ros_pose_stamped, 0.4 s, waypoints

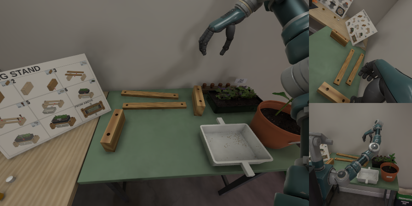R 613 -267 299, -1 -1 -100, 13 99 -1, 53, tips 15 13 124, 21 81 125, 4 81 125, -12 81 122, -28 84 109. Base. Head -3 43. Camera 137 -7 476, 73 -4 -68, -5 -100 0
pose: {position: {x: 0.6130, y: -0.2666, z: 0.2989}, orientation: {x: -0.066, y: -0.998, z: 0.003, w: 0.003}}
gripper: {position: 0.0535}
thumb: {thumb_x: 0.0154, thumb_y: 0.0128, thumb_z: 0.1241}
index: {index_x: 0.0207, index_y: 0.0811, index_z: 0.1252}
middle: {middle_x: 0.0039, middle_y: 0.0814, middle_z: 0.1255}
ring: {ring_x: -0.0124, ring_y: 0.0812, ring_z: 0.1219}
little: {little_x: -0.0275, little_y: 0.0836, little_z: 0.1094}
base: {forward: 0.0000, left: 0.0000, turn_left: 0.000}
head: {pan: -0.050, tilt: 0.749}

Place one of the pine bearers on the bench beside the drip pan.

pose: {position: {x: 0.6111, y: -0.2701, z: 0.1329}, orientation: {x: -0.066, y: -0.998, z: 0.003, w: 0.000}}
gripper: {position: 0.0537}
thumb: {thumb_x: 0.0154, thumb_y: 0.0126, thumb_z: 0.1241}
index: {index_x: 0.0206, index_y: 0.0813, index_z: 0.1252}
middle: {middle_x: 0.0040, middle_y: 0.0810, middle_z: 0.1256}
ring: {ring_x: -0.0124, ring_y: 0.0805, ring_z: 0.1219}
little: {little_x: -0.0275, little_y: 0.0837, little_z: 0.1094}
base: {forward: -0.0002, left: -0.0003, turn_left: 0.000}
head: {pan: -0.048, tilt: 0.749}
